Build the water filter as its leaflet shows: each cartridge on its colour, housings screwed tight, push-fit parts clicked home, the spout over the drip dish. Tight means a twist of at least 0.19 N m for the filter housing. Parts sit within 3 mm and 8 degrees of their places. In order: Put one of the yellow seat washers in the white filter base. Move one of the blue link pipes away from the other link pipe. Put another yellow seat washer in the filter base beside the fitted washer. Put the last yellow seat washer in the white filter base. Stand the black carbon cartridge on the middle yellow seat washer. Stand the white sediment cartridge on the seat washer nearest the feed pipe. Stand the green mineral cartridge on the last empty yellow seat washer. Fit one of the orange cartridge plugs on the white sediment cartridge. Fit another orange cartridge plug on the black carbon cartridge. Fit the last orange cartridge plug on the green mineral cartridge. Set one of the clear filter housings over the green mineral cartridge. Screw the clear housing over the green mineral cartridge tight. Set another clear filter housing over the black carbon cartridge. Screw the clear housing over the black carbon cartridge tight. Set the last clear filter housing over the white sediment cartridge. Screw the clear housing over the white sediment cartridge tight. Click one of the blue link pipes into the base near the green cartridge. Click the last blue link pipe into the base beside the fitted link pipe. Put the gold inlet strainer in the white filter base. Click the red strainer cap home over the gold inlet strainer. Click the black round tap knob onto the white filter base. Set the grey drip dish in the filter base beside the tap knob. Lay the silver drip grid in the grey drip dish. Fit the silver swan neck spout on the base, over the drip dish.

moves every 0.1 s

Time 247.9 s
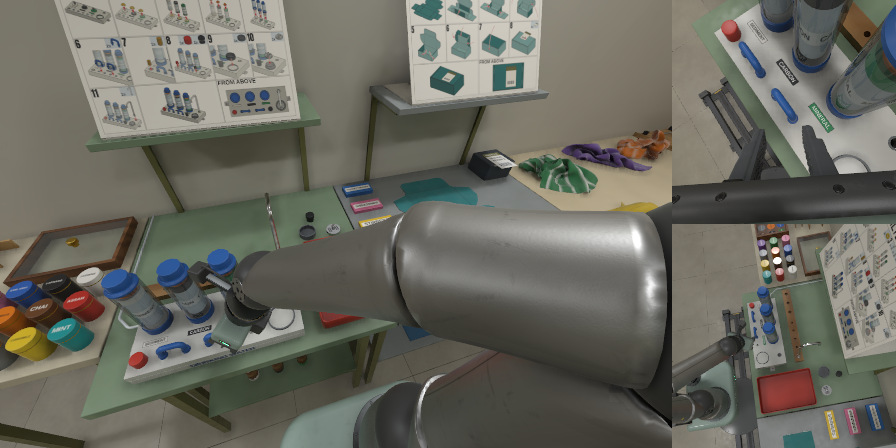C544 R451625305453588509524503597037e541523259

R552493533498507496500e524505488
R547490539499507497503
R541488545499507497500
R536486549499508496500
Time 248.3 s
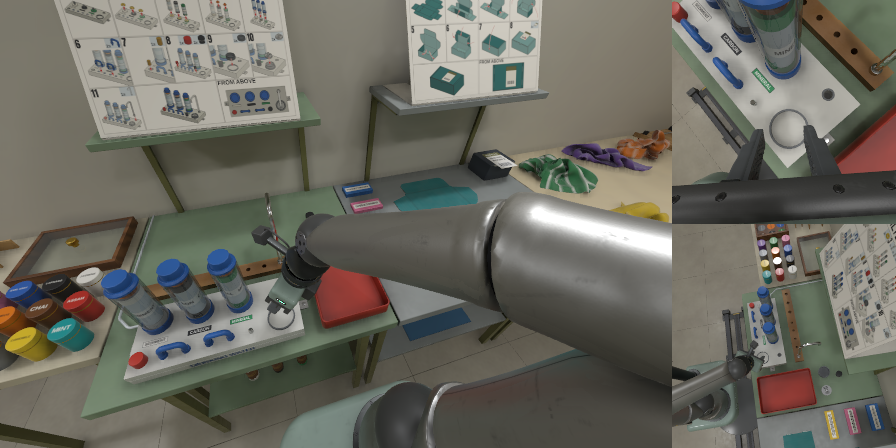C544 R472620322458590511534504594040e549524255

R533485552499508496500
R532486553499507497500
R528490556500507497500
R521495558500508496503
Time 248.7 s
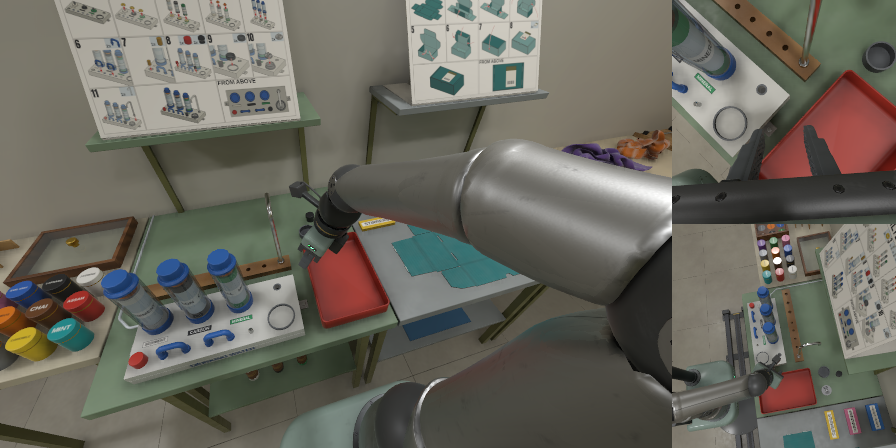C544 R485614345463592514545504589040e540523262

R512502560499508497500
R504509561500508497500
R496515560500508497500
R491518559501508498500
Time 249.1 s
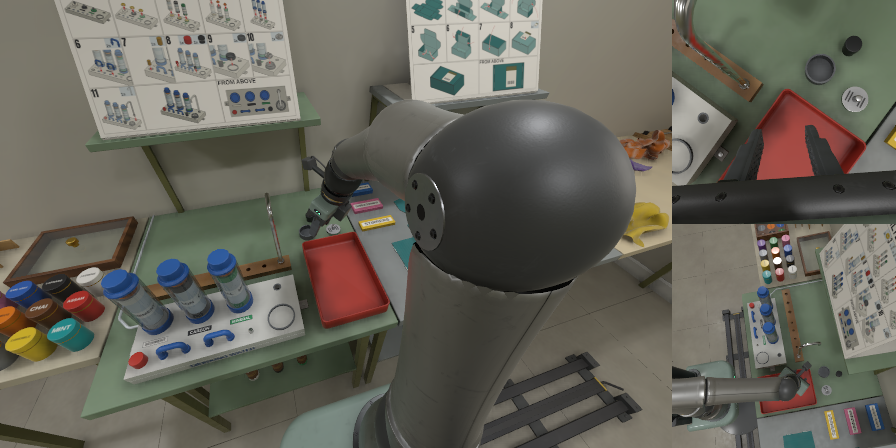C544 R488617371469594517555503583043e520523281

R489520560501507498500
R488519558500507498503
R488519557500507498500
R488520555501507498500
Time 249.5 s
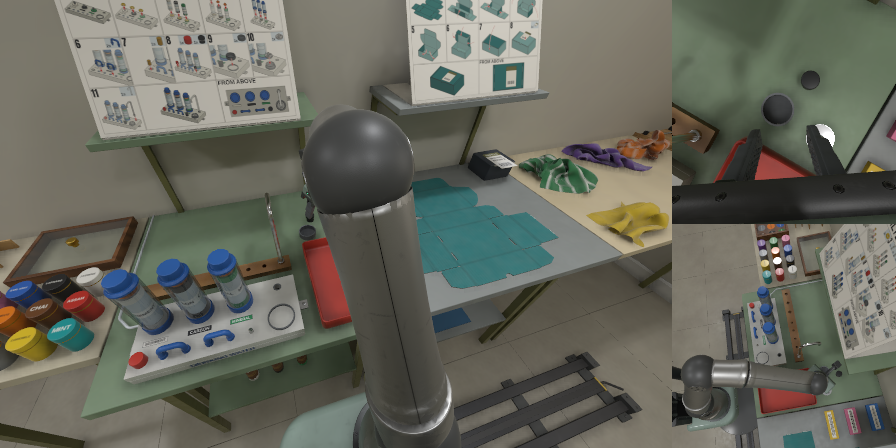C544 R483626397475595519564502577046e503533303

R489521544501505499500e476528536
R491521529501504499500e482522526
R494513514
R498504505
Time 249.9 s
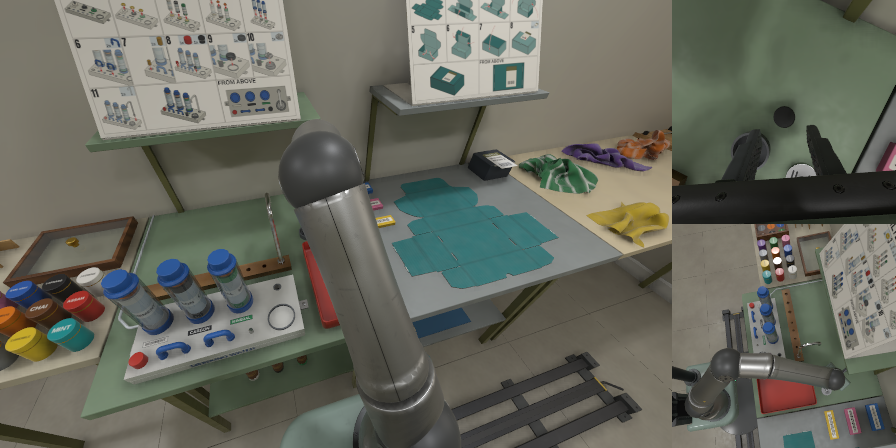C544 R480634411478595521568500573046e496543315

hold
R499500500
hold
hold
R497512502
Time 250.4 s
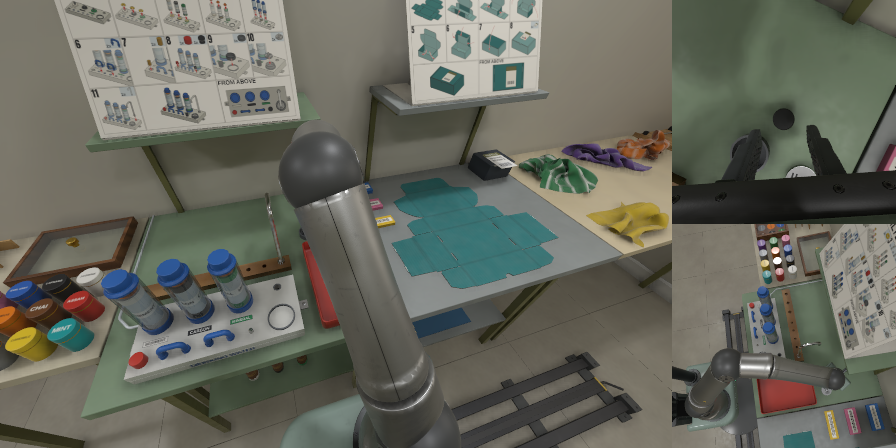C544 R480634411478595522569500573046e495543315

R495524504
R494527506499500500500
R495523505
R496517503
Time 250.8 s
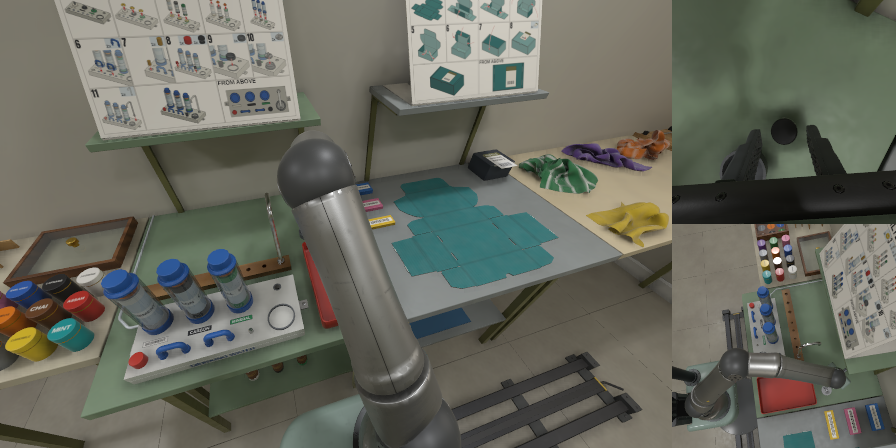C544 R477645413477595521568500573046e493548320

R498510501
R499505501
hold
R500500500
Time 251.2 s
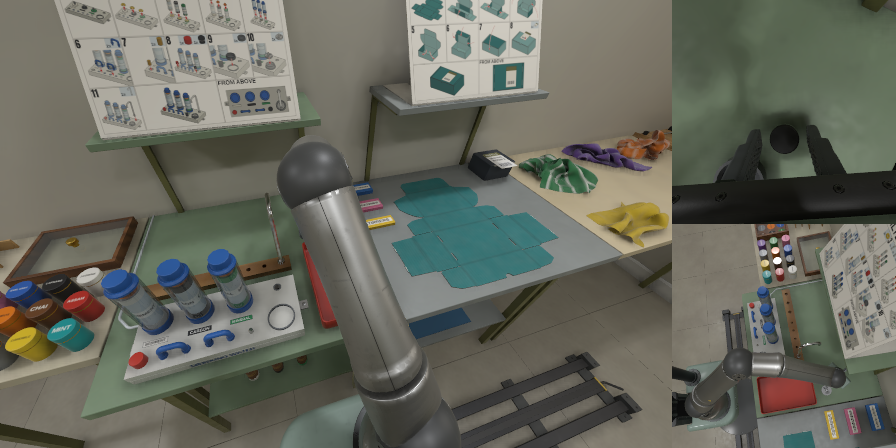C544 R476648414478595521569500573046e493549322

R500500500500500500471
R500500500
hold
hold
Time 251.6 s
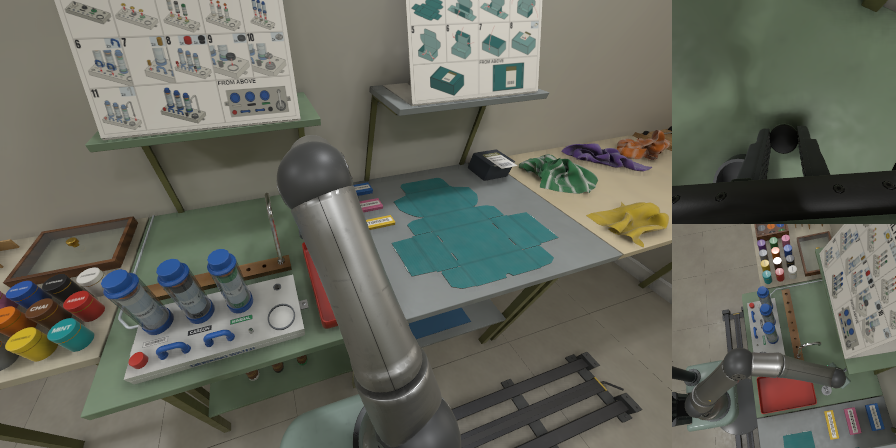C544 R476647414478595521569500573027e493549322

hold
hold
R500491499
R501481495500499500500
R503475480500495500500
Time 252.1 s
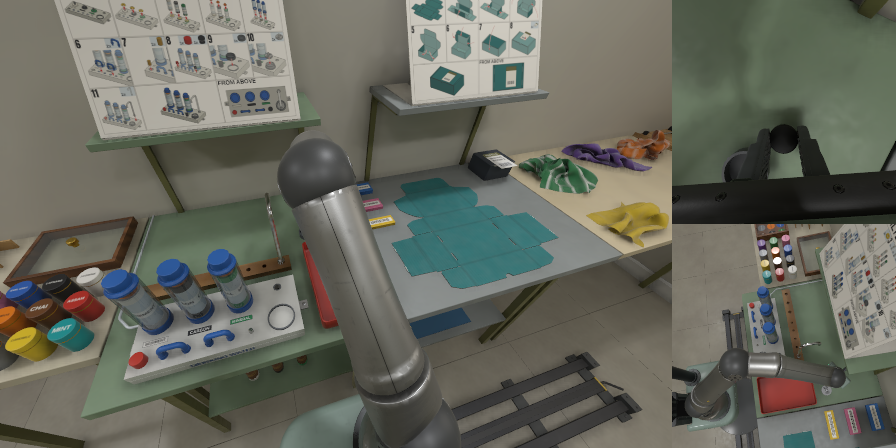C544 R477642411477595521567500574027e494547320

R505475464500491500500e511474469
R506478451500489499500
R506483445499487498500
R504486442498486498500
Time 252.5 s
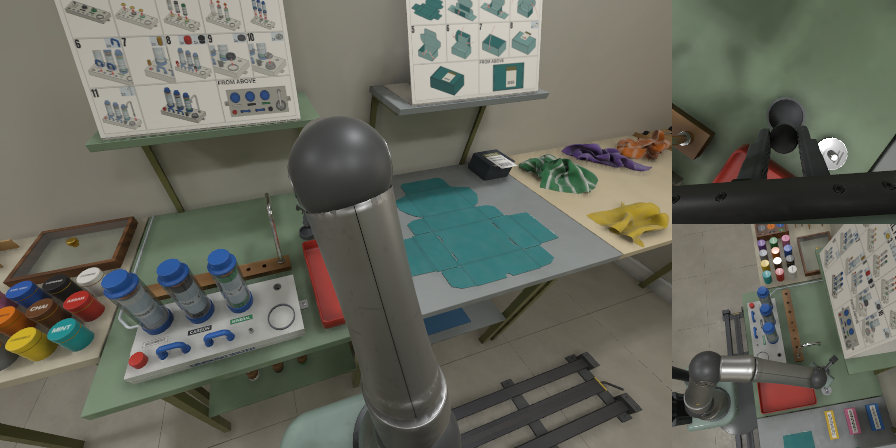C544 R479633390475595516553499585027e501534304

R500489441498486499500
R496491440499486500500
R493492440499486500500
R489493441499486499500
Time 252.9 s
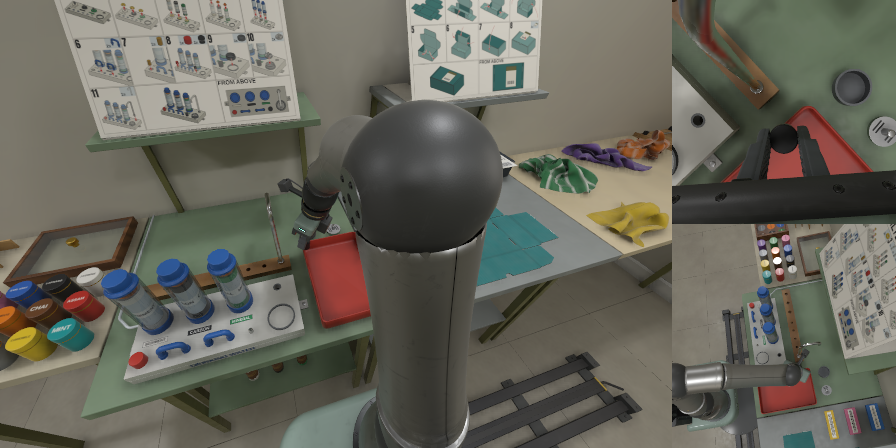C544 R477629363473596510534500594027e513525286

R485495442499486499500
R482497442499486500500
R479498443499486500500
R475500445499486501500
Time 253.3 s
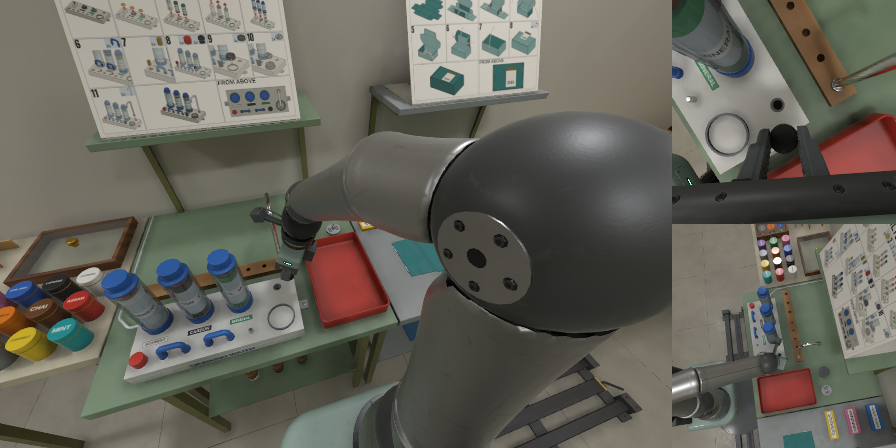C544 R469628338472596504513500599027e525522273

R472502447500486501500
R469504449500486501500
R468506452500487502500
R474510463499490501500
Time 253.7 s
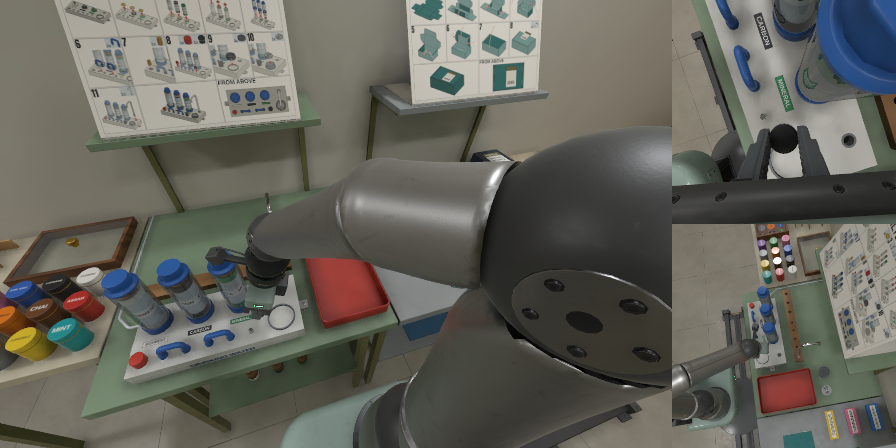C544 R456630316470595498493500600027e529522268

R482511475499493501500
R490508488500496501500
R497502496
hold
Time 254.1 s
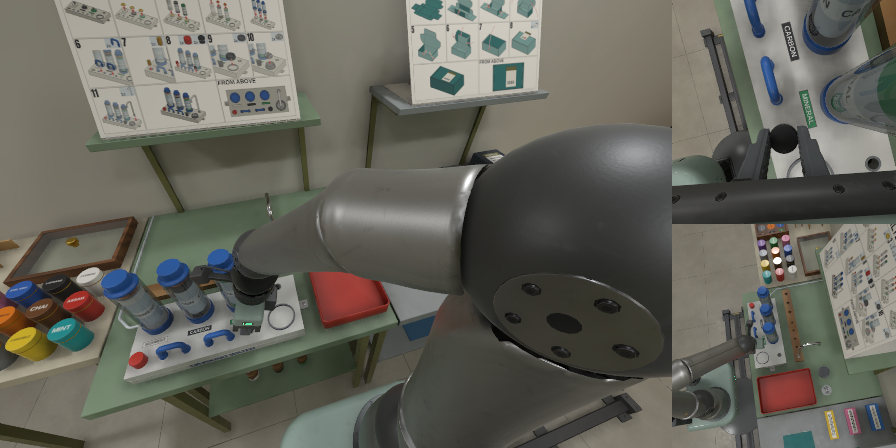C544 R452633311469595496488500599027e527522269

hold
R500506501
R500512501499500499500
R500514500
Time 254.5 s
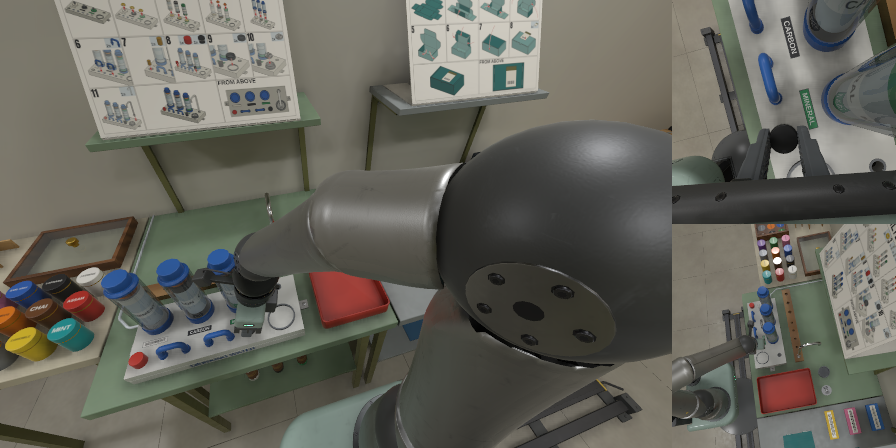C544 R452636311470595496488501599027e525522270

R500512500
R501506500
hold
R500501500
hold
R500502500
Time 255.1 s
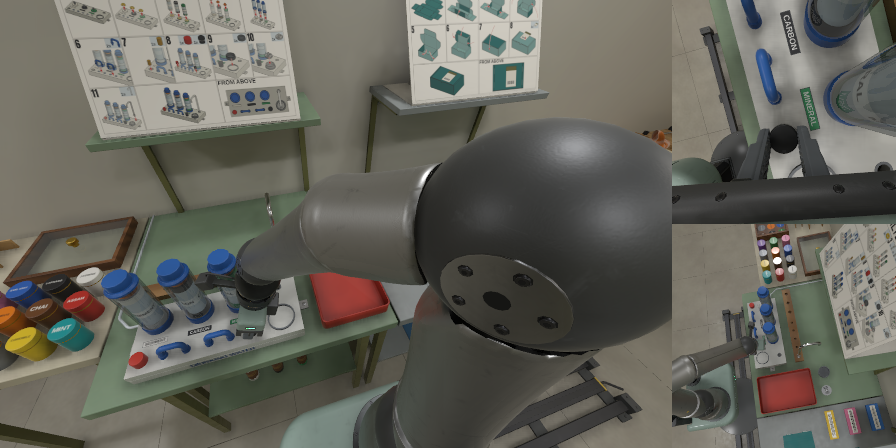C544 R452638311470595496488501599027e522522271

R500505500
R500509500
R500512500
R500515500
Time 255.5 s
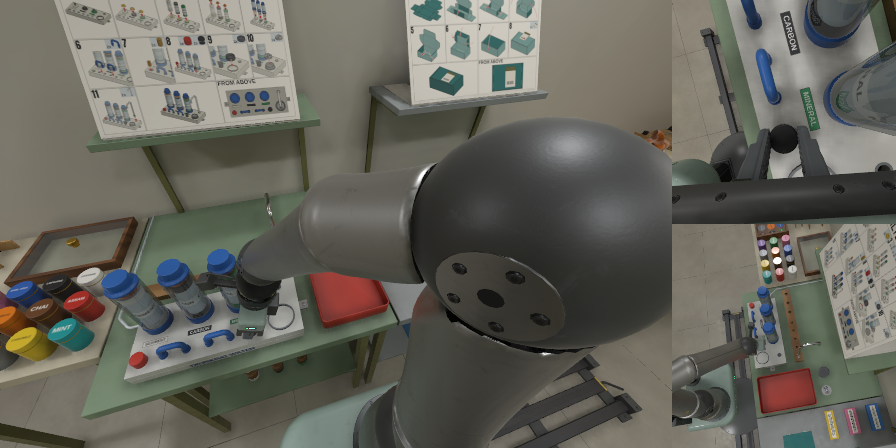C544 R452639312469595496488501599027e522522271

R500515500
hold
R500511500
R500508500
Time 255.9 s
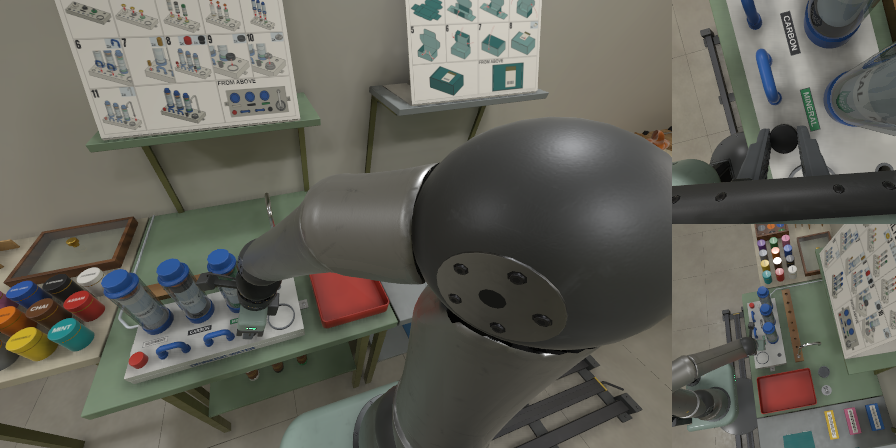C544 R452638312469595496488500599027e522522271

R500507500
R500507500500500499500
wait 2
R501503500
R501499500
R501498500
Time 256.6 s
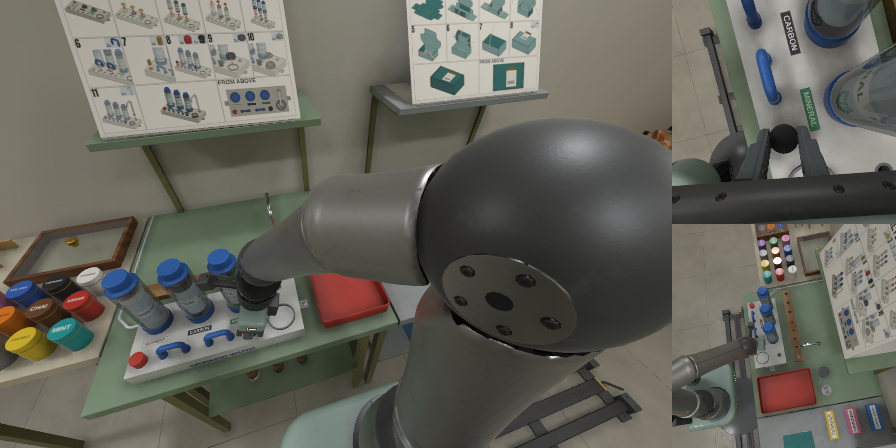C544 R452638311469595496488500599027e523522271

hold
hold
R500500500500500500500
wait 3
R500500500500500500510
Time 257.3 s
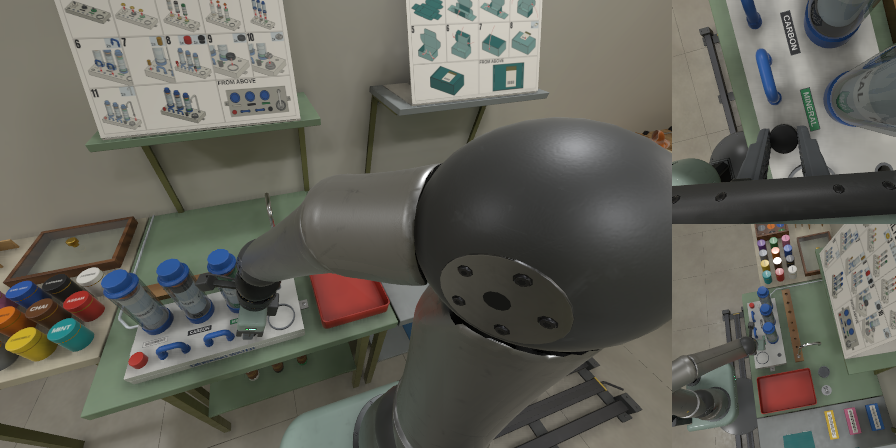C544 R452638311469595496488500599027e522522271

hold
hold
hold
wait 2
R503492501500500499500
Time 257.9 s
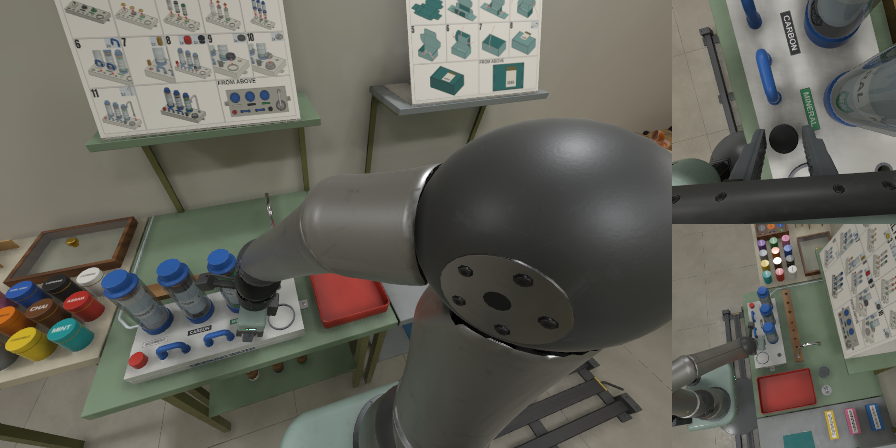C544 R453638311470595496488500599037e523522271

R508484503500501499504
R518480509
R528479517500502499505
R532482531500503497500
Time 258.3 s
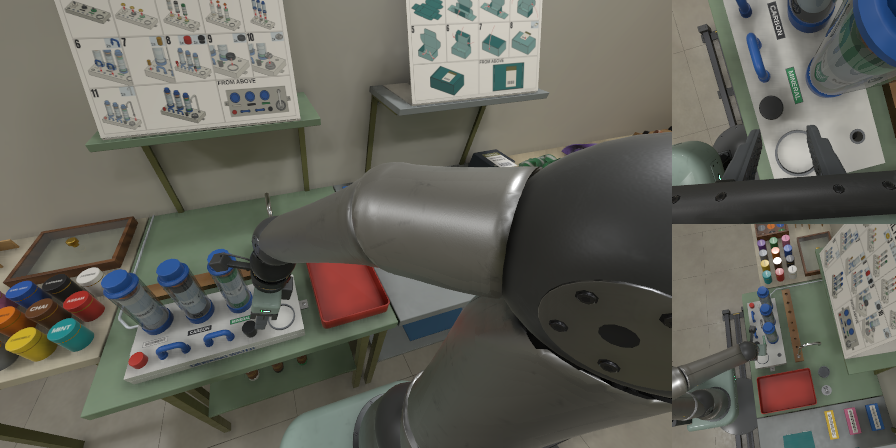C544 R462629317471596497490500600046e531522267

R531488543500503497504
R525494552500503497500
R520497555500503497505
R515500557500503497500
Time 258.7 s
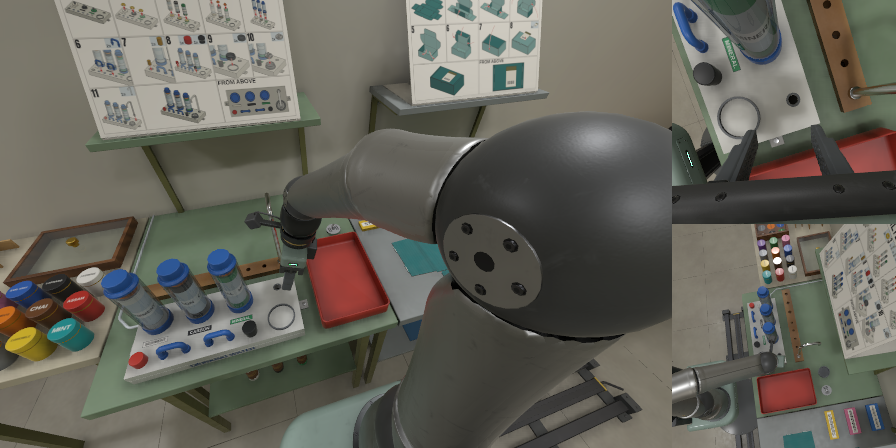C544 R472626340475597498495501600055e526522272

R512502558500503497504
R509504558501503497500
R507505558501503498505
R505506558501504498500
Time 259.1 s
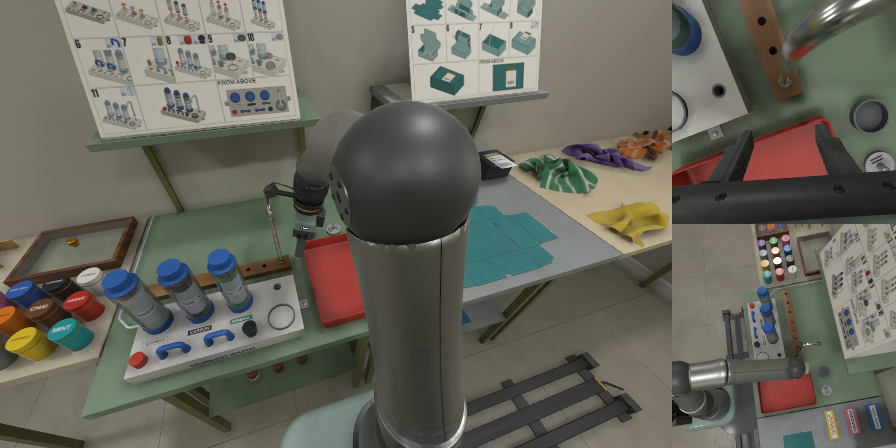C544 R476628366479598499500501600064e511526288

R503507559501504498504
R502508558501503498500e473524542
R502509555501503498500
R500513542501502498500
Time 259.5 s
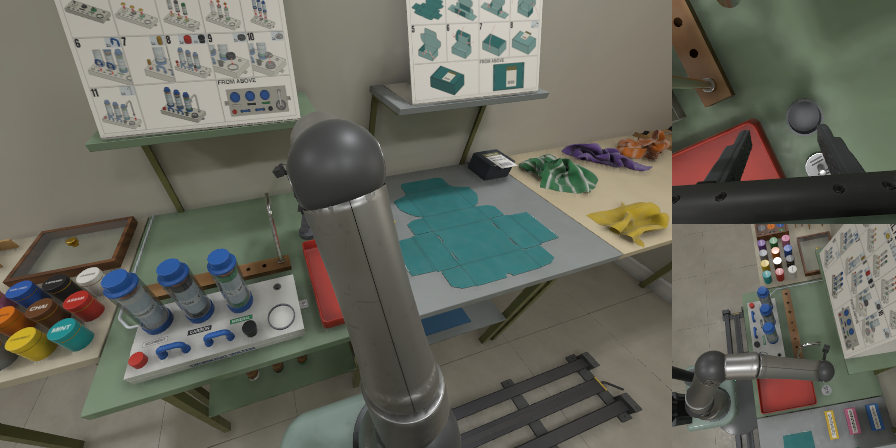C544 R477632391482598500504500600068e500536307

R499516528500502499500
R498510513
R499503504501500500503
hold
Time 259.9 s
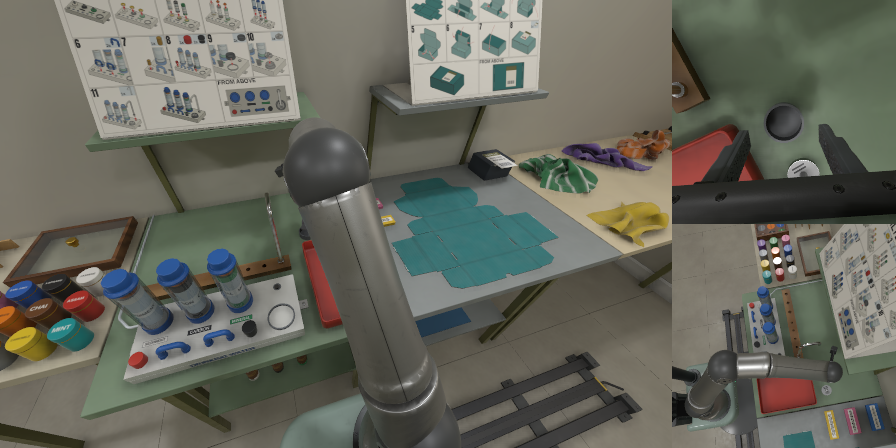C544 R477635396483598501505500600071e497541314

hold
hold
hold
R498513500
R496524500
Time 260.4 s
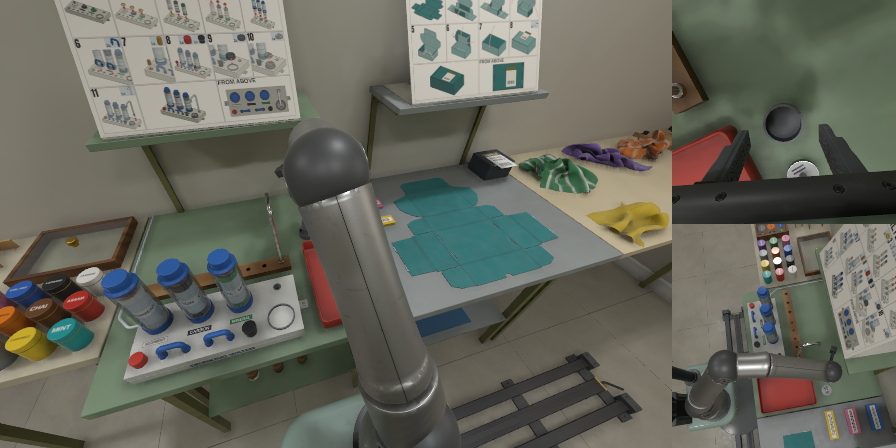C544 R476637396483598501505500600071e497542314

R496527500
R496523499
R497517500
R499511500
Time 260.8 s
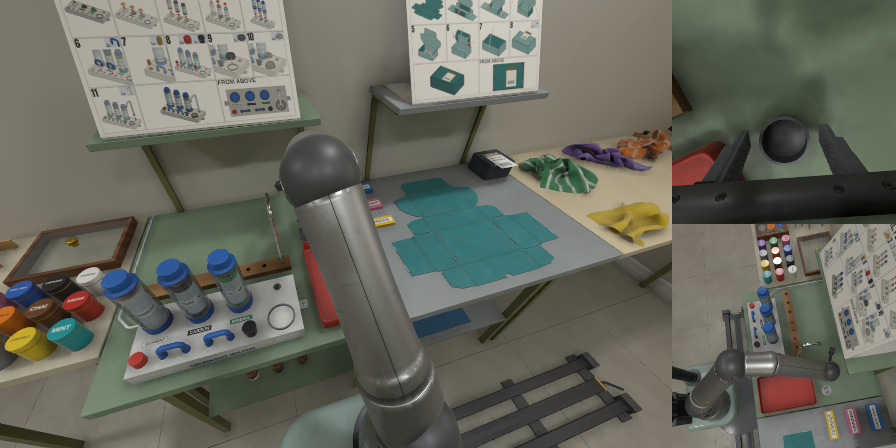C544 R475647396483599501505500600071e495545317

hold
R499502500
R499501500500501500480
R500500500
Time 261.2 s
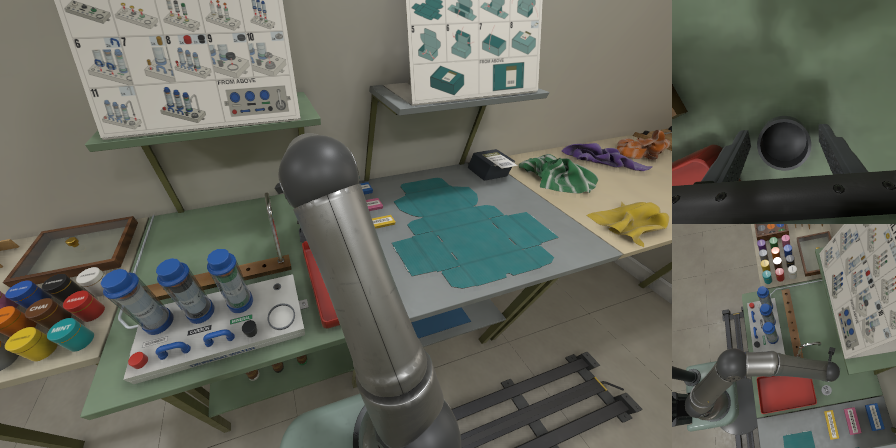C544 R474649396483599501506500600071e495545318

R500499500500500500500
hold
R500500500
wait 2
R500490499
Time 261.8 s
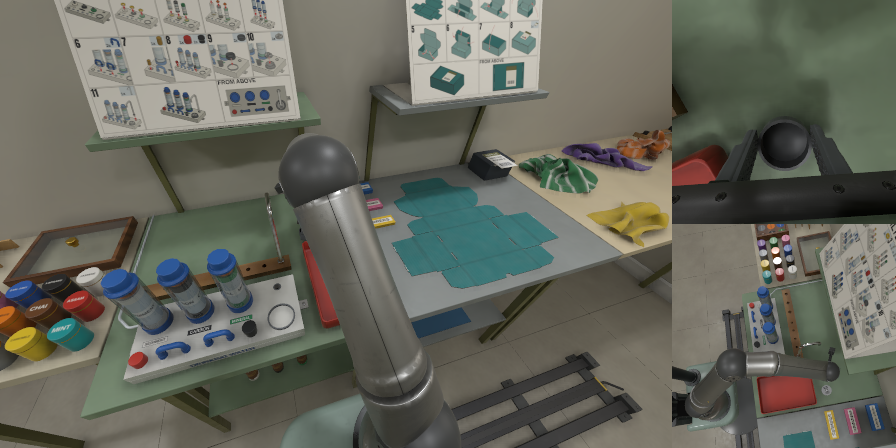C544 R474649396483599501506500600054e495545318

R502479496500499500500
R506468485500497500500e507483479
R511463473500495500500
R515468459500492500500
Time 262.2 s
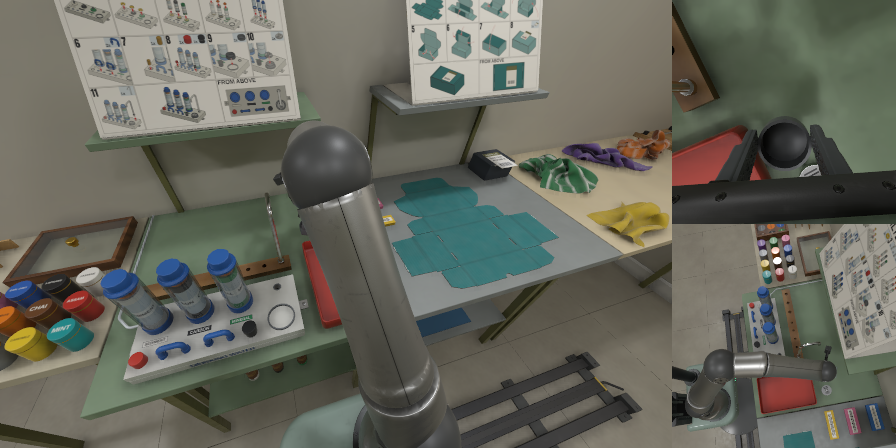C544 R477636390483598500501500600054e499538309

R518479448500490499500
R513487441500489499500
R507491439499488500500
R501496438499488500500
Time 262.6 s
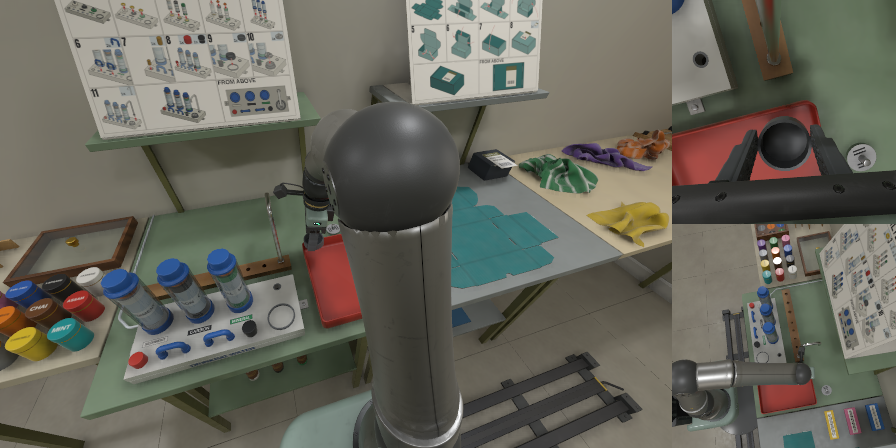C544 R483629365483599498485500599054e512526290

R494499438499489499500
R487502439499489499500
R481505442499488500500
R474508445500488500500
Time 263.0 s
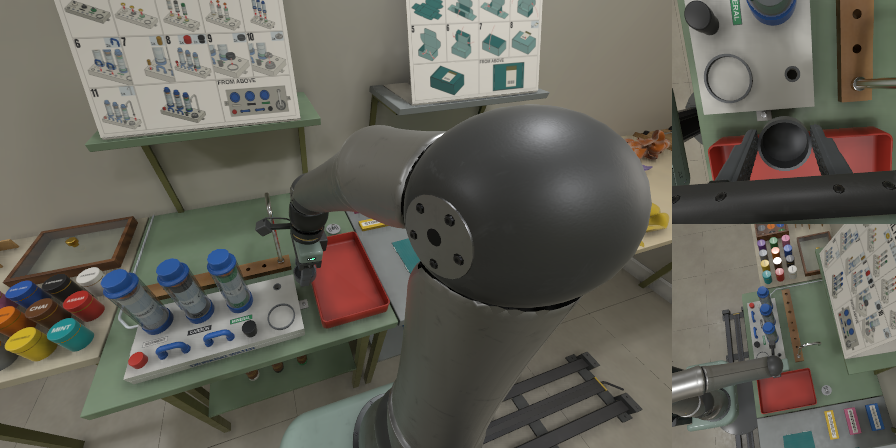C544 R478630338484599495468500595054e523522274

R471511450500489500500
R475515461499492500500
R482516473499494501500
R490510486
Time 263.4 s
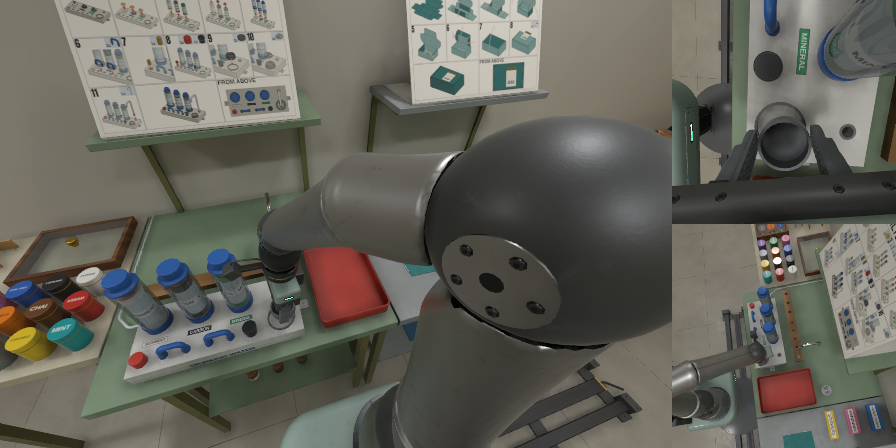C544 R467636320485599493456500590054e524522271

hold
R500500500
hold
R500501500
R500504501
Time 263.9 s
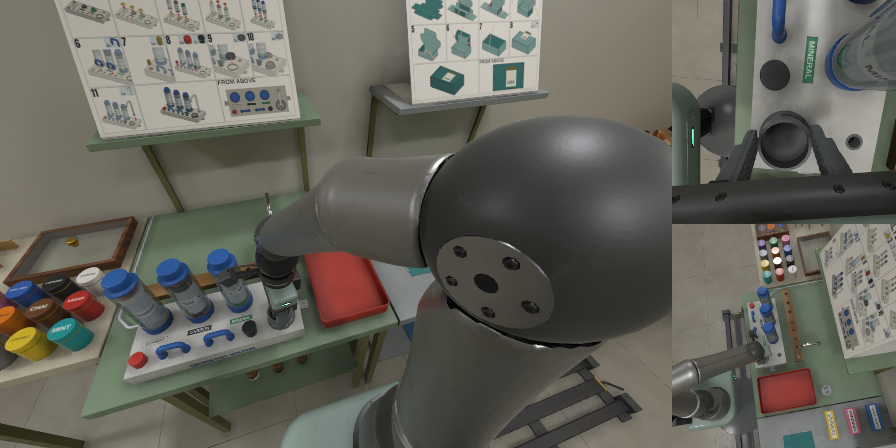C544 R466637319484598492455500589054e523522272

R500507501500500499500
R500508500
R500507500
R500504500
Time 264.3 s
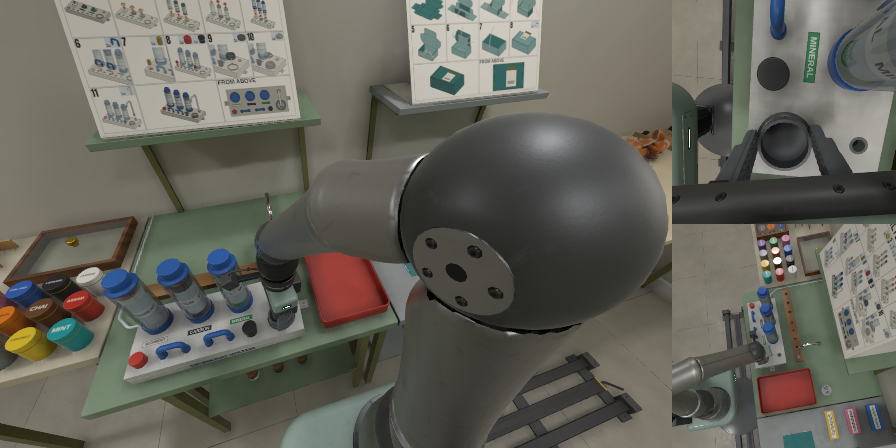C544 R466640319485599492455500589054e521522273

hold
hold
R500500500
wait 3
R500500500500500500509
hold
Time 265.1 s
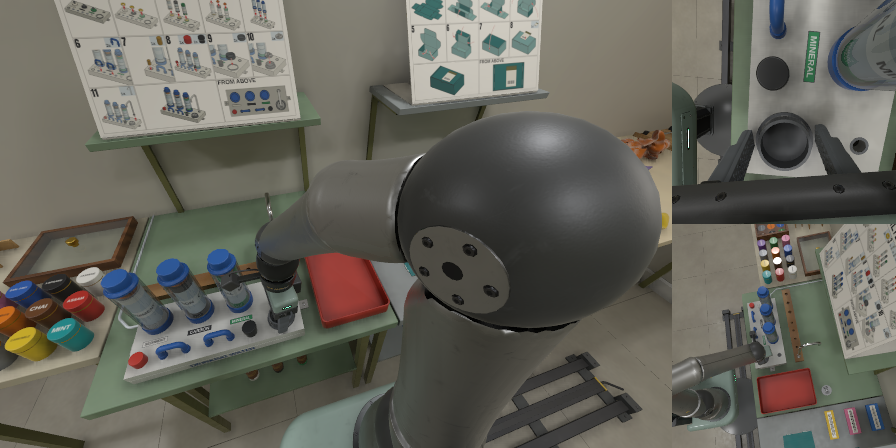C544 R466640319485599492455500589063e521522273

hold
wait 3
R501493501
R503485505500500499496
R507481518501501497500
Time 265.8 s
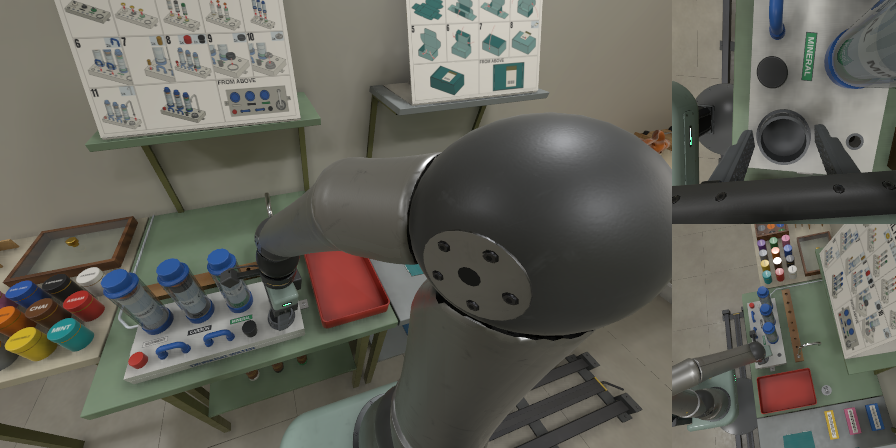C544 R467637320486599492455500589063e523522272

R512483533502502495490
R517491546502503493500
R520499554503503491495
R520503558504503490500
